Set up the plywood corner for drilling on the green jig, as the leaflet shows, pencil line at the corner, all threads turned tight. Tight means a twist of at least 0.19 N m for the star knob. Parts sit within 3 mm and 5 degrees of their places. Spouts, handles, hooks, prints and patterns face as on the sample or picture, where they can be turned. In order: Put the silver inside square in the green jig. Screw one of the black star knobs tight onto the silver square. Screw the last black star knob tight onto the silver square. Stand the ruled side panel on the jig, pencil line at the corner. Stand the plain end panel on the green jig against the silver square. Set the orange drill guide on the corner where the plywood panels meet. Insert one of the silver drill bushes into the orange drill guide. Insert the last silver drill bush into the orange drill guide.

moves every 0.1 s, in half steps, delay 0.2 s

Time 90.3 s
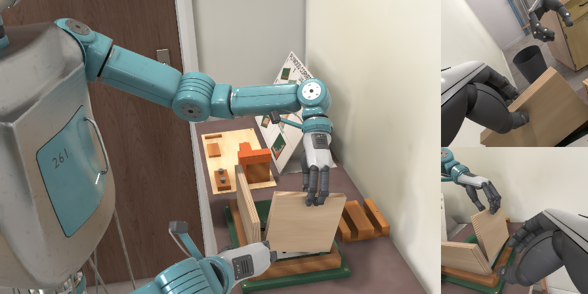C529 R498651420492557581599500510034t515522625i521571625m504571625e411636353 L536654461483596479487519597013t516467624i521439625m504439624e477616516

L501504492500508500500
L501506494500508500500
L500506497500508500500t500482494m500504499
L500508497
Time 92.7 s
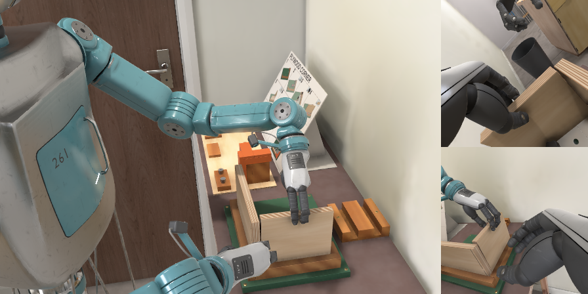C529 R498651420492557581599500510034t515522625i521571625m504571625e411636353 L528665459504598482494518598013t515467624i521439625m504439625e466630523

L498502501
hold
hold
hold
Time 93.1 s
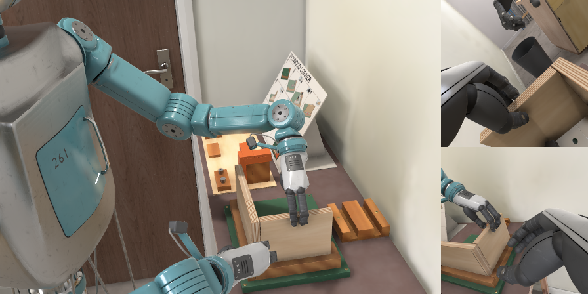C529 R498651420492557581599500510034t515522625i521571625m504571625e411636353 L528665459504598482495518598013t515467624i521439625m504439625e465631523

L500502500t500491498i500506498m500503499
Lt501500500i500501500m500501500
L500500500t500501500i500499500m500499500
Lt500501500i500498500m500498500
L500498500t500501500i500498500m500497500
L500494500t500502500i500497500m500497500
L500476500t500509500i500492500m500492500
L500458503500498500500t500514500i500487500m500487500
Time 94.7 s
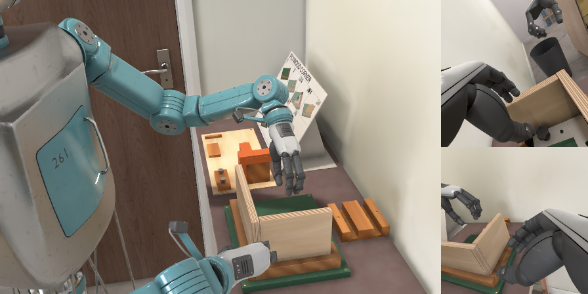C529 R498651420492557581599500510034t515522625i521571625m504571625e411636353 L524655479496595470465527590050t515486625i521421626m504421625e456635539

L485510577487470516500
L485510579487470516500
L485508579485470517500
L485508577485470517500
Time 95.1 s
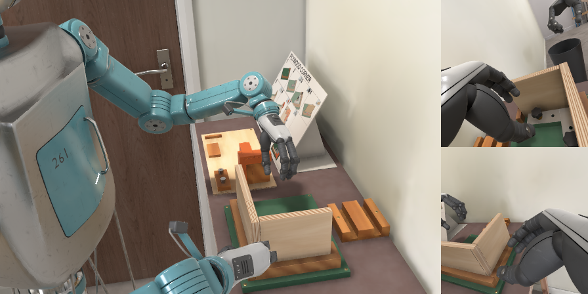C529 R498651420492557582599500510034t515522625i521571625m504571625e411636353 L521656495493591459443529576050t515486625i521421626m504421625e446638548

L485510577488470517500
L483510578488470517500
L483508578487470516500
L483510578487470516500
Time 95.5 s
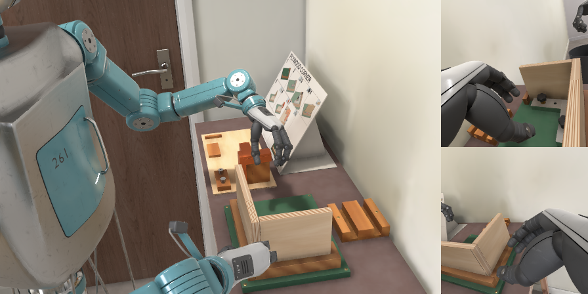C529 R498651420492557581599500510034t515522625i521571625m504571625e411636353 L518658512492585449424528558050t515486625i521421626m504421625e435639555

L485510577487470519500
L485510577487470519500
L483508578487470516500
L482508576487470516500
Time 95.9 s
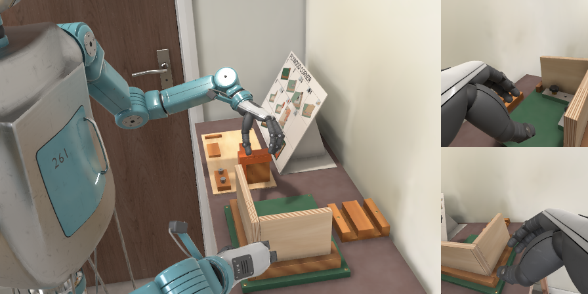C529 R498651420492557581599500510034t515522625i521571625m504571625e411636353 L514660528494579439410522537050t515486625i521421626m504421625e427638559

L482510576487470519500
L483510578487470519500
L485508577487470516500
L484512575487470516500
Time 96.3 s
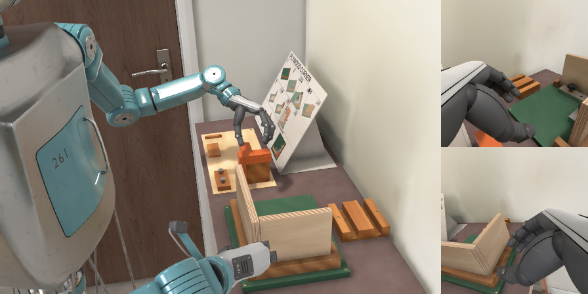C529 R498651420492557581599500510034t515522625i521571625m504571625e411636353 L511661544499572430402513514050t515486625i521421626m504421625e420637562

L481520572487472516500
L485530564489476514500
L490538542493484511500
L497540518498492504500
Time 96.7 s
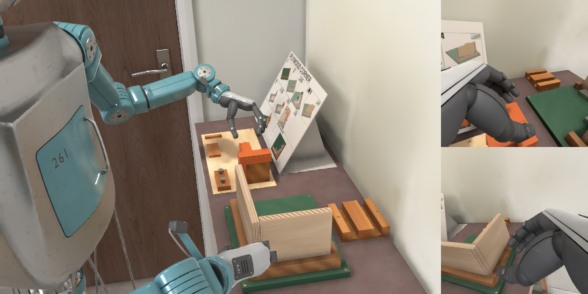C529 R498651420492557581599500510034t515522625i521571625m504571625e411636353 L508665559507565424400502493050t515486625i521421626m504421625e416636564

L500526503
L500510500
hold
hold
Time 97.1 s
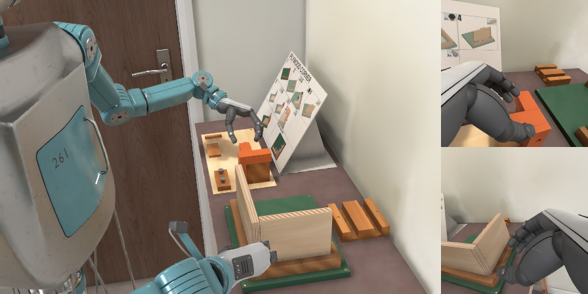C529 R498651420492557581599500510034t515522625i521571625m504571625e411636353 L507670561508564424401500489050t515486625i521421626m504421625e417637563

hold
L499514498t500493500i500505500m500505500
L497528500
L499536498i500505500m500505500
L500534500t500495500i500506500m500505500
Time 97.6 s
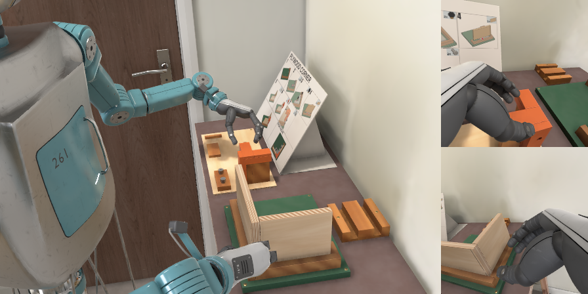C529 R498651420492557581599500510034t515522625i521571625m504571625e411636353 L507673561508564424401500489042t515481625i521424626m504424625e417638563

L500526500t500495500i500506500m500505500
L500518500i500506500m500505500
Lt500495500i500506500m500505501
Lt500495500i500506500m500504501
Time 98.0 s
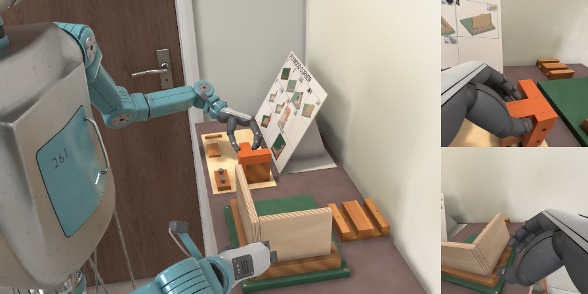C529 R498651420492557581599500510034t515522625i521571625m504571625e411636353 L507679561508564424401500489030t515476625i521431626m504430625e419639561

Lt500500499i500500499m500502500
Lt501487496i500508497m501503498
Lt502475492i499516495m501507497
L500498500t503466488i499521493m501510496
L500480500t503468488i499521493
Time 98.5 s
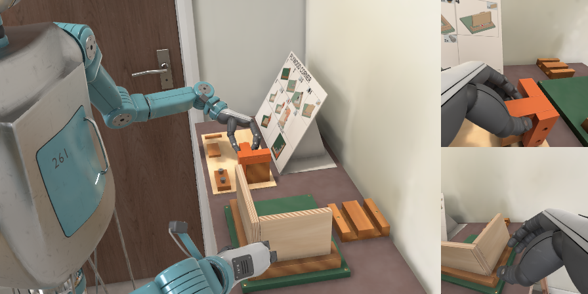C529 R498651420492557581599500510034t515522625i521571625m504571625e411636353 L507679561508564424401500489026t516474624i521433625m504433625e419639561

L499458498m500511496
L495436491
L490426478
L475432451
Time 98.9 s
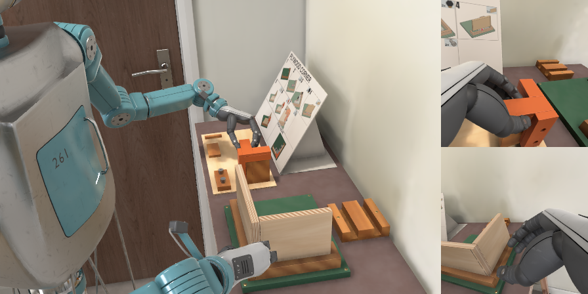C529 R498651420492557581599500510034t515522625i521571625m504571625e411636353 L507674561508565424401500489025t515473624i522433625m504433625e416638563

L465440425
L460448409
L463452407500500500500
L471460400
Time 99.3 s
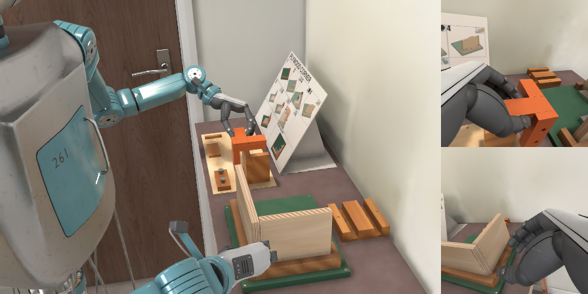C529 R498651420492557581599500510034t515522625i521571625m504571625e411636353 L501660549508565424401500489025t515473624i522433625m504433625e404639561

L481466394500500500500
L493478390500500500500
L505488388503500500500e509524464
L512494387503502500500e524530457
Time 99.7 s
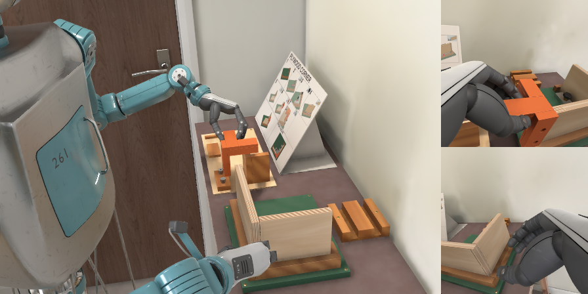C529 R498651420492557581599500510034t515522625i521571625m504571625e411636353 L496652528508566425401500489025t515473624i522433625m504433625e398641556

L514496388503502500500
L514498388503500500500
L516500389504500499500
L516500389504500499500
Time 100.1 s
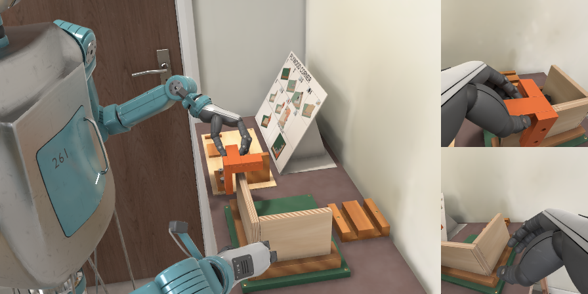C529 R498651420492557581599500510034t515522625i521571625m504571625e411636353 L498651504508568427401499489025t515473624i522433625m504433625e404648546

L516500389503500500500
L515502392506500501500e546516445
L517506401506500501500e549506465
L516512425506500501500e542502482
